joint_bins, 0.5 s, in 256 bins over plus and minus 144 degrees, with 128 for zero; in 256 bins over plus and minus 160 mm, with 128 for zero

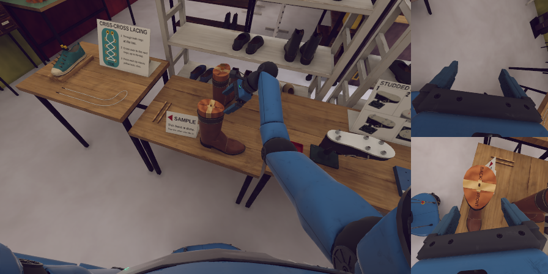R joints 7 45 62 37 -97 92, 716 -166 355, 19 57 -80, 98 -8 17, 94. L joints 74 -3 120 0 -82 -142, 200 646 268, 15 56 -82, 90 27 35, 94. Torso joints 738. Base. Head -6 54. Camera 103 -7 954, 58 -6 -81, -10 -100 0

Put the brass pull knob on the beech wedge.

126 128 129 111 130 102 255 128 128 128 128 128 128 255 128 128 128 128 128 128
